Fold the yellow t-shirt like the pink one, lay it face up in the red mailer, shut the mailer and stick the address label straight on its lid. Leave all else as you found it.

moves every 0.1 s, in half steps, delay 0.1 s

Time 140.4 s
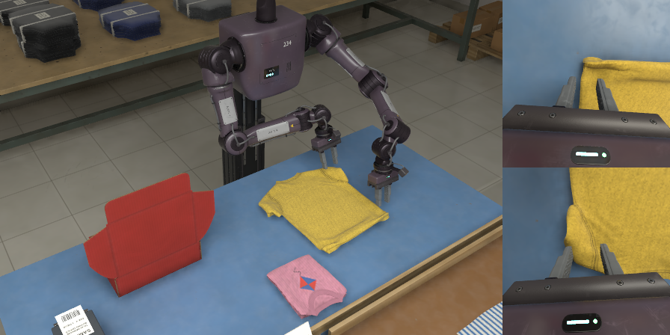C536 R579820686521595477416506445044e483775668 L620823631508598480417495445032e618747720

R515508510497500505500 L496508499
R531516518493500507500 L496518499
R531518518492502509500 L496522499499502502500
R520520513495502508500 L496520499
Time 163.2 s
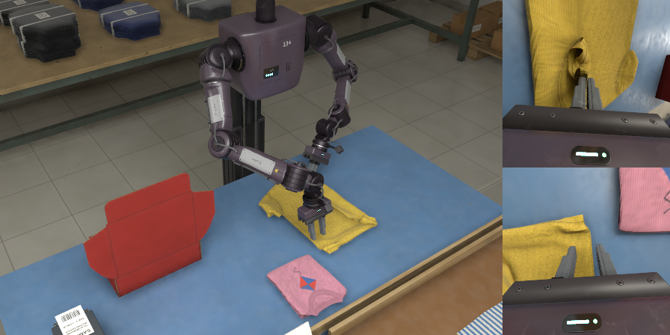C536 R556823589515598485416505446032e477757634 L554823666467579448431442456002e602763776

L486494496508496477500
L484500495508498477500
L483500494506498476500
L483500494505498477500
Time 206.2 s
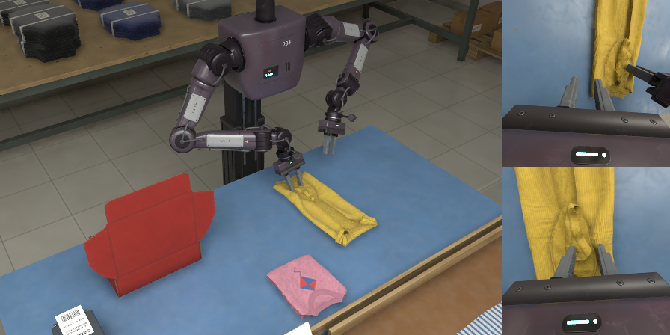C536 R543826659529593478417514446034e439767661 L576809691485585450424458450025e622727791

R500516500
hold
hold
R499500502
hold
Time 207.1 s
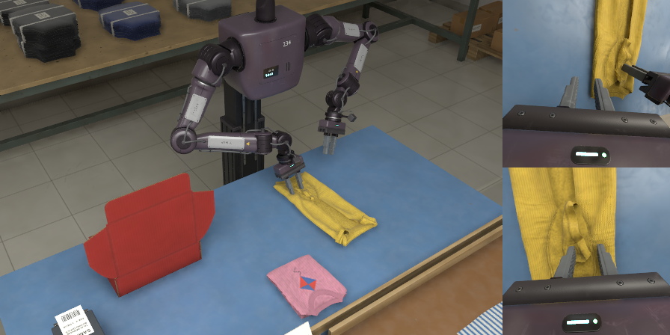C536 R544829659529593478417514446034e439766659 L576809691485585450424458450025e622727791

hold
hold
R497498501501500498493
hold
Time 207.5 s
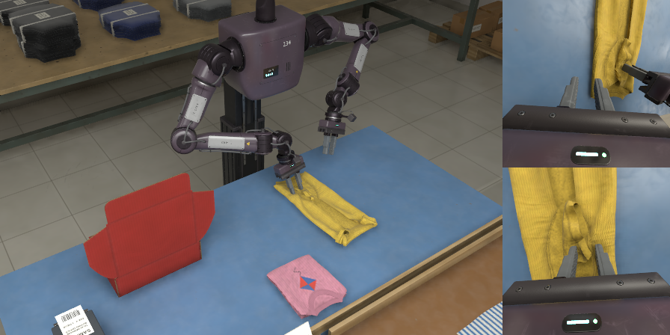C536 R544829659529593478417514446028e440767659 L576809691485585450424458450025e622727791

R499500502
hold
hold
hold
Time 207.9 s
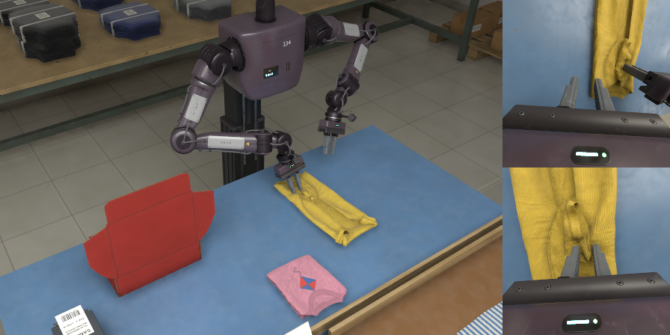C536 R544829659530593479417514446020e439767659 L576809691485585450424458450025e622727791

R497498501500500500493
hold
R499500502
hold
hold
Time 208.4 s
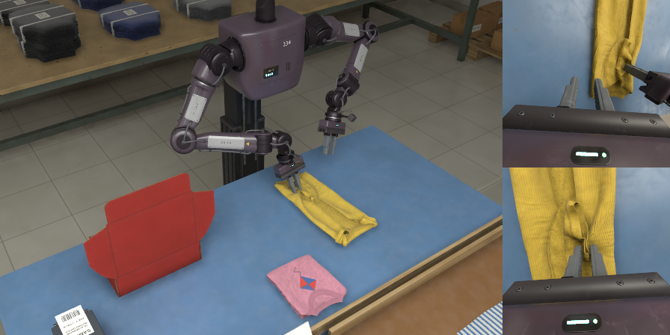C536 R544829659530593479417514446013e439767659 L576809691485585450424458450025e622727791

R497498501498500499495
R499498502
R500500500500500500500
hold
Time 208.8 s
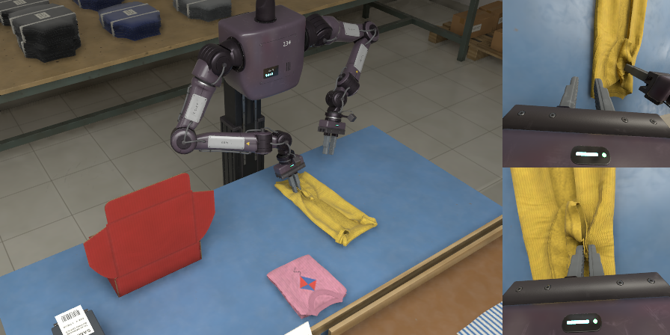C536 R544829659530593478417514446007e440766658 L576809691485585450424458450025e622727791

hold
hold
R497498501500500500495
hold
R499500502
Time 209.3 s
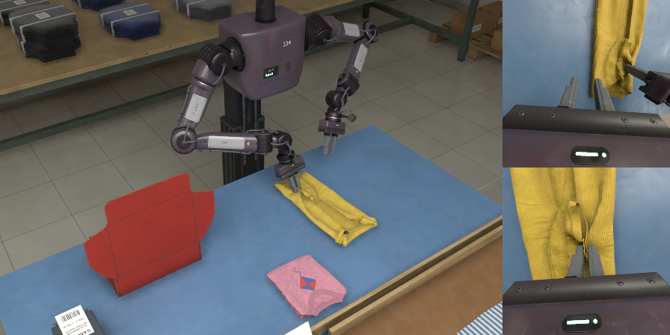C536 R544829659530593479417514446007e440767659 L576809691485585450424458450025e622727791

hold
hold
hold
R494502498497500505500
R491504496493500510500
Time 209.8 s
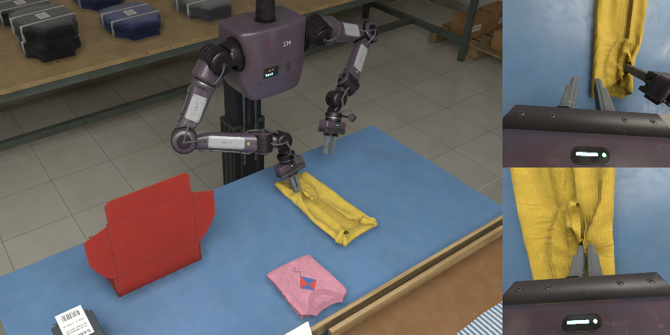C536 R544829659530593479417514446004e440767659 L576809691485585450424458450025e622727791

R491504496492500512500
R492504497493500510510
R494504498496500507504
R496502499498500503511
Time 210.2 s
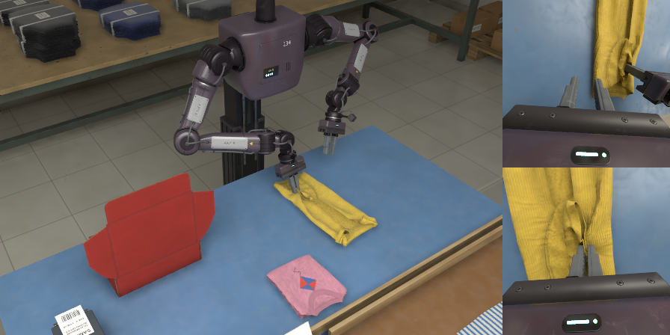C536 R543830658523594474416505446004e443767658 L576809691485585450424458450025e622727791

R497502501
R499500502500500500508
hold
R499500502500500500508
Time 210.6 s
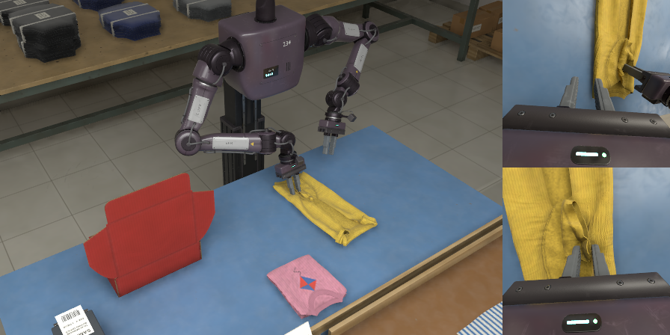C536 R543830658521594473416503446023e443768657 L576809691485585450424458450025e622727791

hold
R497500501498500499508
hold
R498498499
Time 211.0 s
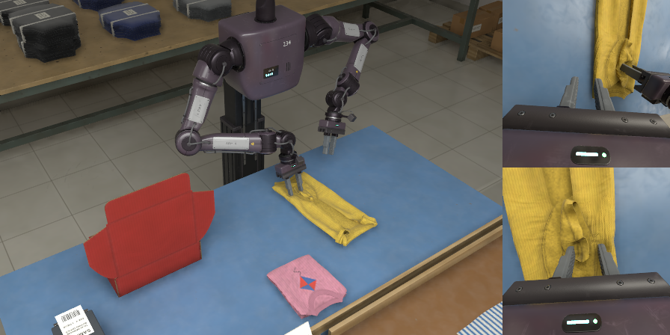C536 R543830658521594473416503446038e444767656 L576809691485585450424458450025e622727791

R497490501
R494480501
R491468503
R486460503
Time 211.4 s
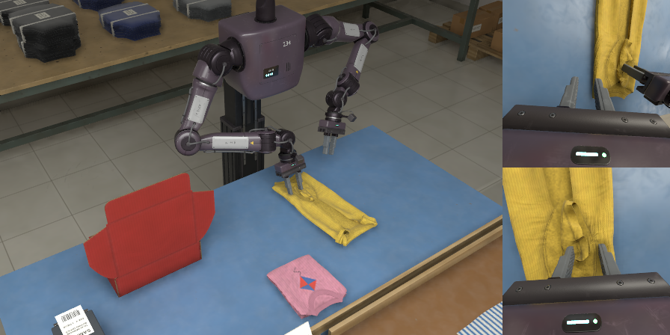C536 R542828658521594473416503446038e443767657 L576809691485585450424458450025e622727791

R483458501
R483462501501500498500
R480468501505500492500
R476476501509500487500
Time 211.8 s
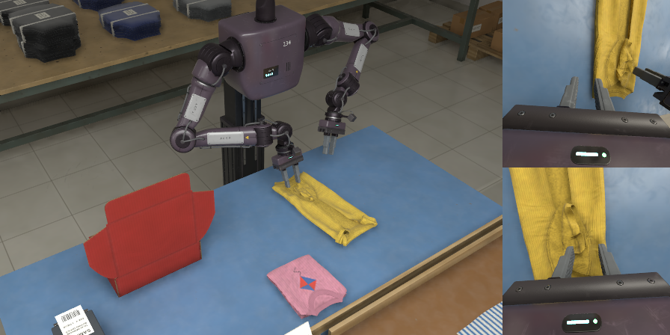C536 R539820658522594473416504445038e438768664 L576809691485585450424458450025e622727791

R468480498511500483500
R461480494511500483500e448484583
R453482491511500483500e456480590
R448484488511500483500e460474584
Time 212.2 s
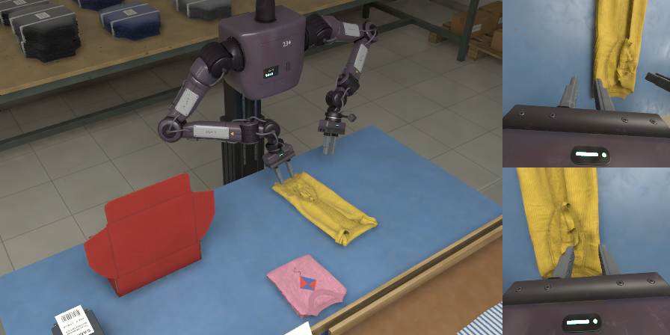C536 R533815658533592481418518446038e427765679 L576809691485585450424458450025e622727791

R440486485511502483500e457464558
R440490485510502485500e452456531
R462494489505500492500e469470511
Re490490501
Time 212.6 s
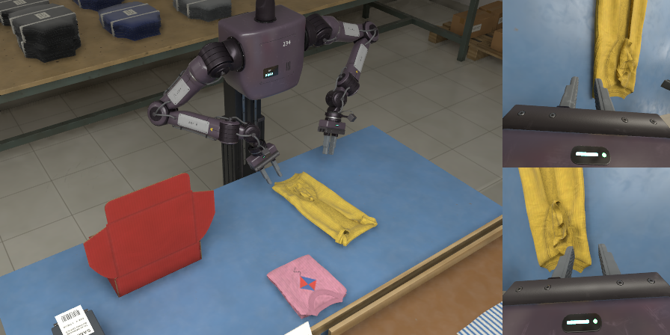C536 R521812655545589488421533449038e417757692 L576809691485585450424458450025e622727791

hold
R501500503500500500500
R499500502
hold
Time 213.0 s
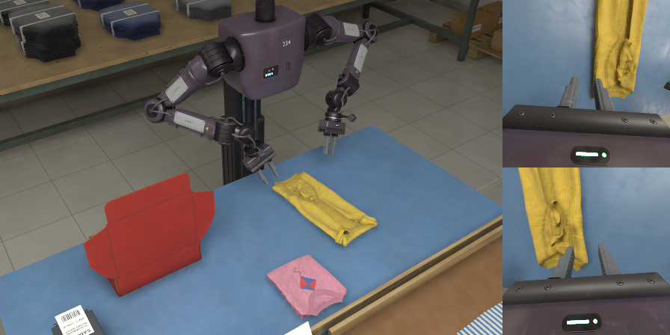C536 R520811655546588489421534449038e416756693 L576809691485585450424458450025e622727791

hold
hold
R498502506496486502500 L489502502499516494500
R500506512491472503500 L482506502499530487503
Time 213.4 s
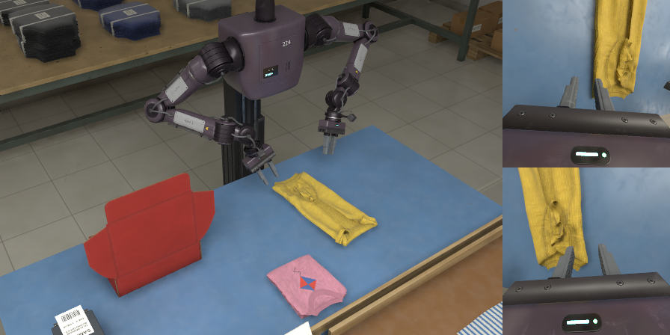C536 R519812654546588489421534449038e416756692 L576809691485585450424458450025e622727791

R500506512490466505500 L480508501500532486500
R500506512490466505500 L479510503502532487504
R498508511490468505500 L480510501502534487500
R500508512491468506500 L480508501502534487500
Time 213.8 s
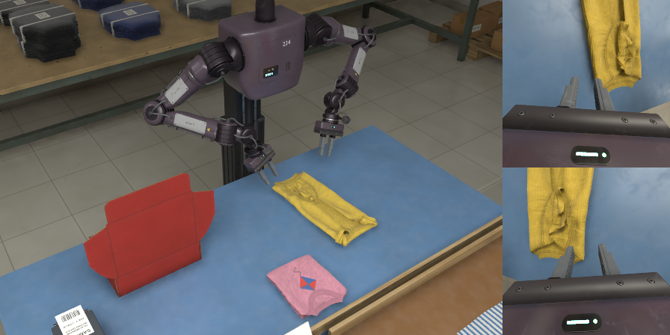C536 R520813657545589493435527429038e415755687 L572811691482587454411466470029e620732790

R500506512491468506500 L479508503500532488500
R500506512490466505500 L481508504500532488503
R498506513490466505500 L481508504500532486500
R498506513491468506500 L479508503500532486500
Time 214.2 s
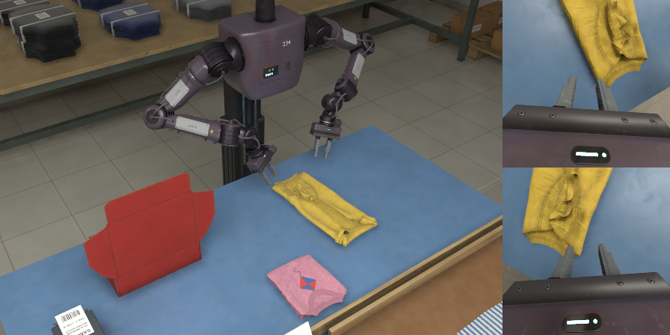C536 R520815659542591497454519413038e416756681 L568813691479589459403475494032e618739787

R498508513491468506500 L482508502502532487500
R498508511490468505500 L482508502502532487500
R499506509490468505500 L482508502502534487500
R500506512491466506503 L481510504502534487504
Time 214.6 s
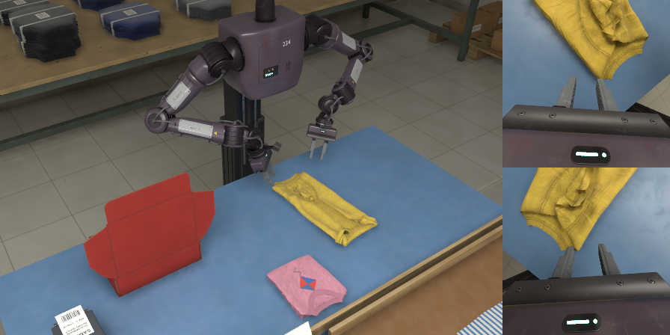C536 R520816661538593500477510403038e418757676 L564815692479591465403485518032e617745783

R500506512491466506500 L482510502499532487500
R500508512490468505500 L482508502499532487505
R500508512490468505500 L481508504502532487500
R498506511490468505500 L482508502502532487506
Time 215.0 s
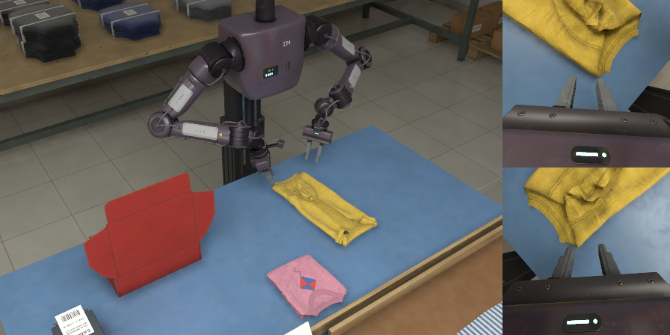C536 R520818663533594502502502400038e421759671 L560817692480593470410495543032e615751778

R498506511491468506500 L483508501502532487500
R498508511491466506500 L482508502502532487508
R500506512491466503500 L482510502502532487500
R500506512490468505500 L482508502500532486500
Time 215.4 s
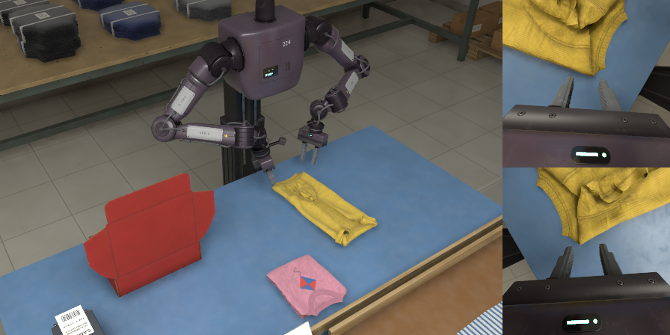C536 R520820666528596503527495404041e425761668 L556819692483596476423503564040e613757771

R498506511491468506500e522508476 L483508504499534487500
R501506510492470505500e519502467 L484508502500530488500
R498504506493482503500e511500476 L490504501501518491500
hold
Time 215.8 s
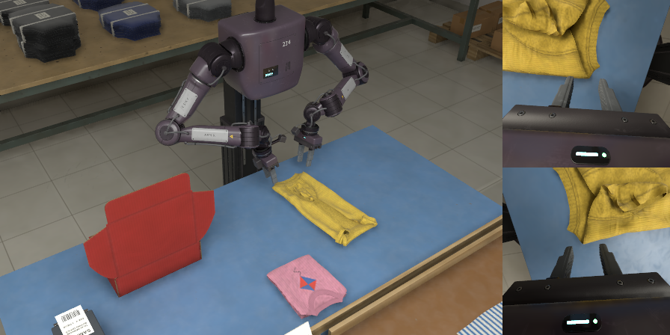C536 R520821668524597503550490414041e428762663 L553821692487597479442510581040e610761764

hold
hold
hold
L501500503
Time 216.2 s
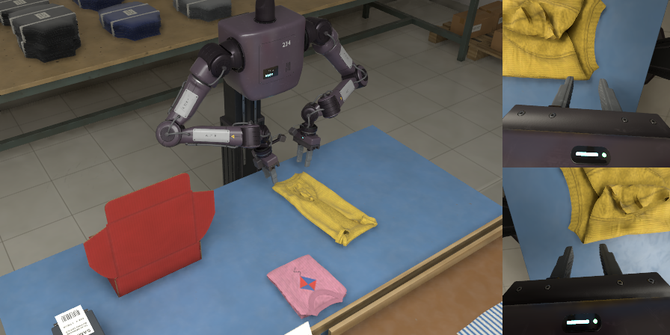C536 R520821668523597502552489415041e429762662 L552821692488597480444511582040e610762763

R502508504 L497508501
R506520506 L492520497
R507524507 L491526496
R506524506 L492524497
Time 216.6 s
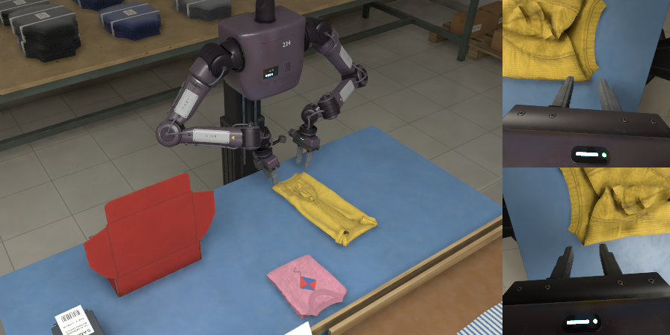C536 R520824668523597502552490415041e428762662 L552824692489597480444510582040e610762763

R505522503 L496522499
R501520503 L497520501
R499518502 L498518503
R499516502 L499516502
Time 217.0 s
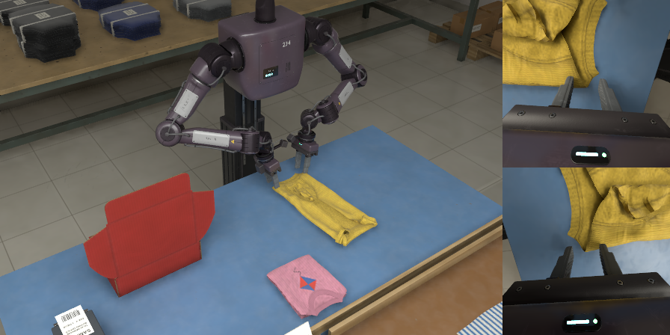C536 R521829669523597502552490415041e428762663 L551829691489597480444510582040e609762764

R499514502 L499514502
R499512502 L500512500
R501508503 L500508500
R499504502
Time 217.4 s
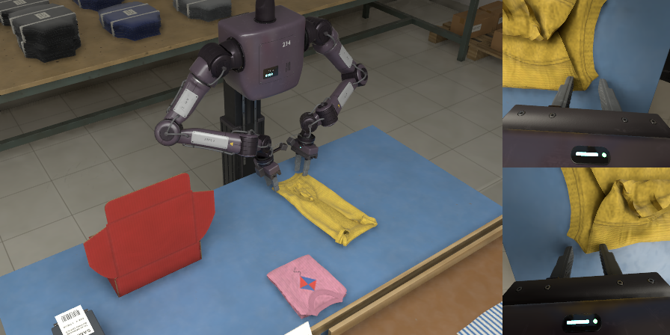C536 R521832669523597502552489415041e427761663 L550832691488597480444510582040e610761765

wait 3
L501500503
hold
L499502504
hold
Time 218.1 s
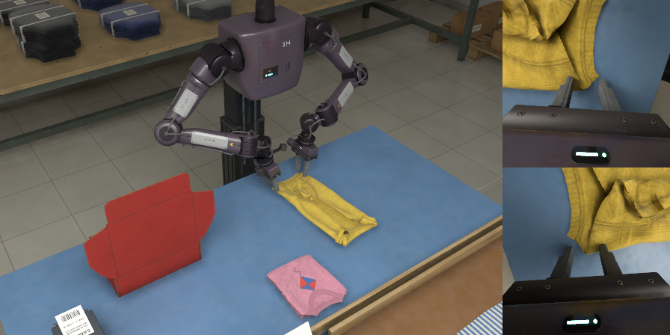C536 R521833669524597503552490415041e427761663 L551833691488597480444510582040e610761765

hold
hold
R500502500500500500495 L502502501502500501496
R501500498502500501489 L503500499502500501490
R503500495 L504500498502500501500
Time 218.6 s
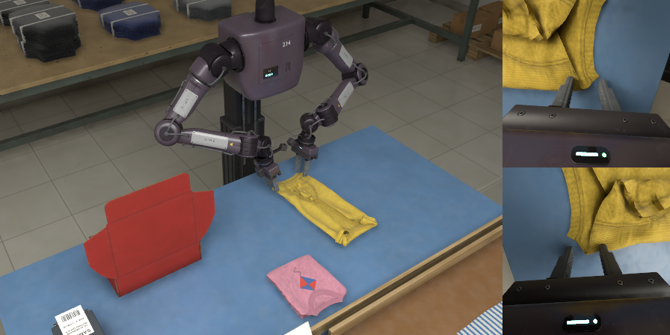C536 R521833669524597503552490415041e427761663 L551833691488597480444510582040e610761765

R503500495502498501483 L503500495502500501484
R502500497 L502500497502502501500
R502498497502500501494 L501500498502502501494
R502498497
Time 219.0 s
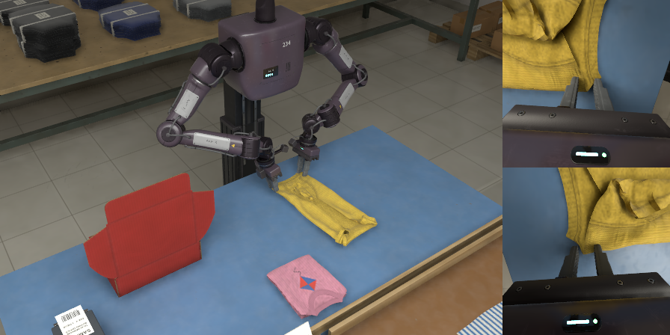C536 R522833668523597505553492416024e429762663 L552833690487597481444508583024e610762764

R504500498502500501493 L501500498502500501493
R504500498 L502500497
R502498497501500503497 L502502497502500501496
R502498497 L503502495502500501500
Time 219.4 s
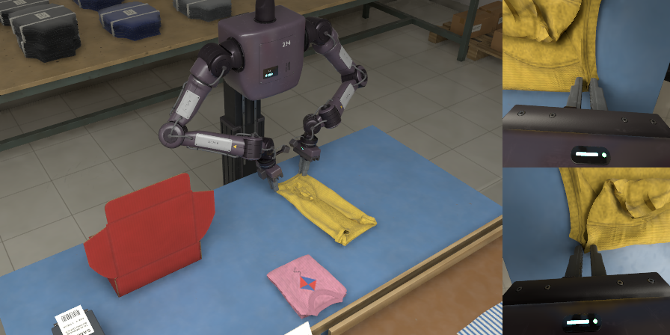C536 R523833667522597506553493415012e431763663 L552832690486597482445507583011e610762763

R502500497500500500495 L502502497502500501500
R501500498502498501500 L502502497502500501500
R501500498 L502502497502500501500
R501500498 L502502497
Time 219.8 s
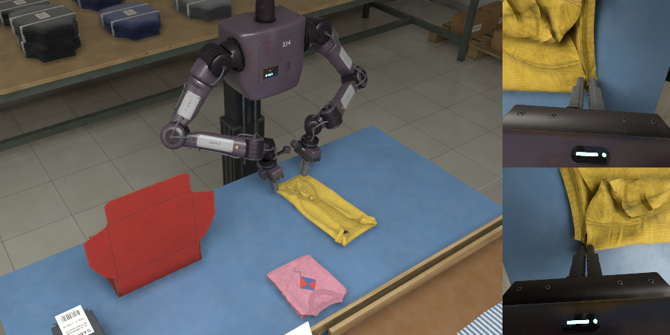C536 R523833666521598507554494416003e433765662 L552832689485598484445506583007e609763761

hold
hold
hold
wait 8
R503480495494502494500 L503482495493498496500
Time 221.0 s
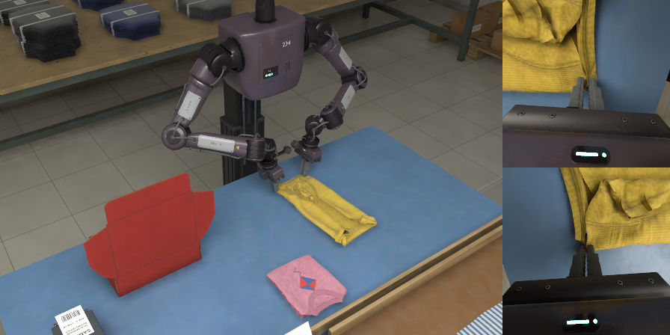C536 R524833666520598507554495416003e433765662 L553832688485598484445505583007e609763761

R507460490488504490500 L507462490485496493500
R508452491486504489500 L508454488482496491500
R509454489484504487500 L509454489482496491495
R511456486484504487500 L511456486482496491500
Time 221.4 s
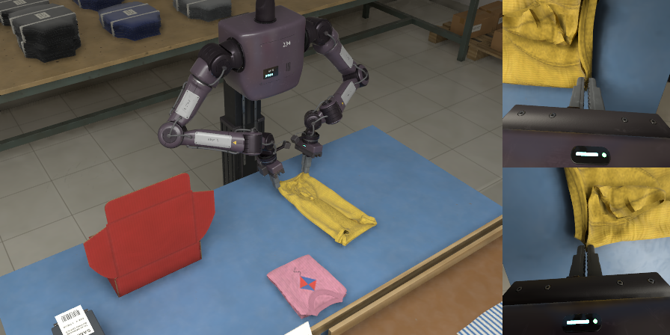C536 R525826664526597500551486415003e429762662 L554826686490596476443514581006e611761763

R511458486484506487500 L512458482484496492500
R513462484487506487500 L512460482484496492500
R514462483487504487500 L512462482484496492500
R514462483 L512464482
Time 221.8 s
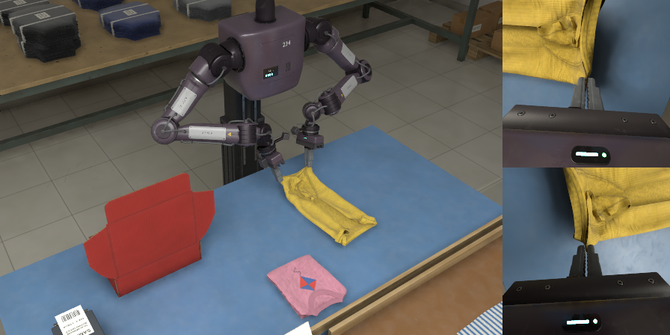C536 R528817660535593488546472416003e424757660 L557817682497593463442528577003e615757766

R514466483 L512466482
R515468481 L518468480
R516470479501500503500e563546505 L519470479e480526458
R517472478e568528473 L518472476502500501500e506504439
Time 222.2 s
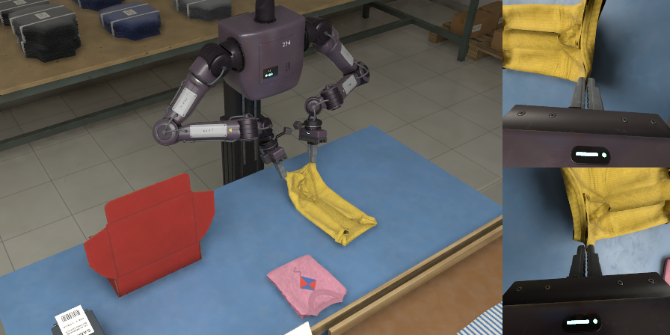C536 R531809656538591485544467417003e428761661 L560809678498591459442532575003e611761764

R518472476502498501500e556488417 L519472474e546470422
R518474476502498501500e544454388 L521474475502500501500e562450423
R517476473503500502500e538444398 L525476473e552446438
R517478473e532450425 L522478474502500501500e536456456
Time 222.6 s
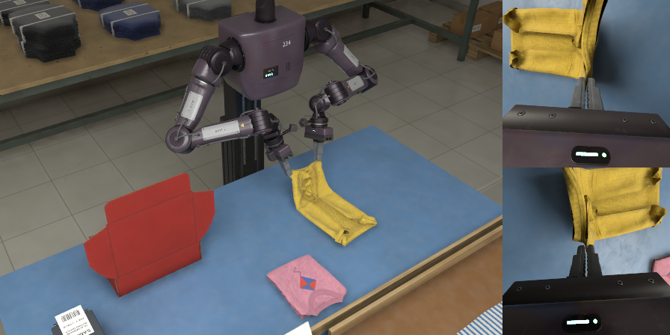C536 R535803651537592485545468417003e440759646 L565803672498592460442531575003e618756749

R516480475502500501500e528458446 L521480475503500502500e525466466
R518482476503498502500e528460454 L519482474503502502500e520468470
R521484475507498504500e530462457 L519484471505502503500e517468470
R522486474507498504500e529464462 L521486471507502504500e514470471
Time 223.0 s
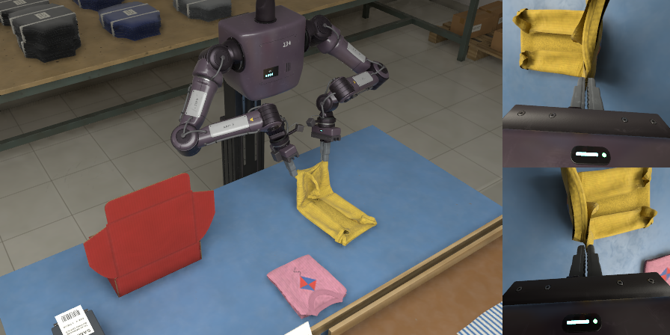C536 R539799644536593488546471416003e446749632 L569799666497593462442529576003e625748740

R522486474507498504500e528468468 L522486469508502505500e516470472
R521486471507498504500e526472474 L522488469507502504500e515466474
R521488471507498504500e527474477 L522488469507502504500e515464474
R523490472507498504500e527472477 L522490469507502504500e512466474
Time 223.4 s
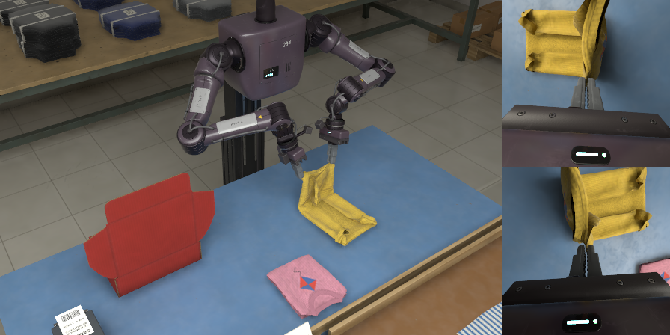C536 R545796638532594493548478415003e452742625 L575796658493594468442522579003e628740734

R524490470507498504500e529470478 L525490466507502504500e511466472
R523492468507498504500e529470478 L527494465507502504500e509466472
R522496469507498504500e528472482 L526496467507502504500e506468473
R515496481e519482489 L516496479e502480482
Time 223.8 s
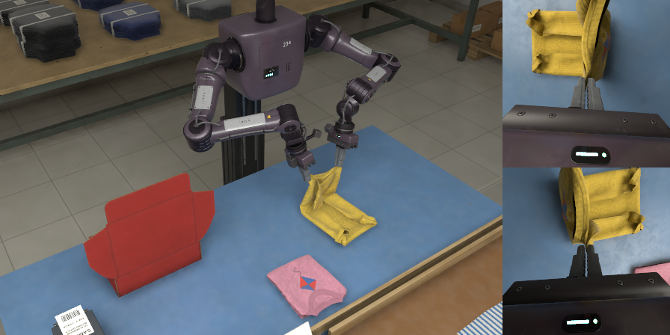C536 R550794630529596499550484415003e458735620 L580794651489596473443516581003e630733728

hold
R498498503500500500500 L498498503500500500500
hold
hold
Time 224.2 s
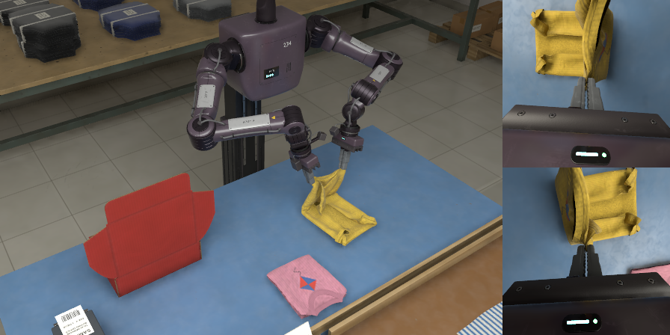C536 R552794628528596501551486415003e461733618 L583794648487596475443513581003e631730726

hold
hold
hold
L498498503
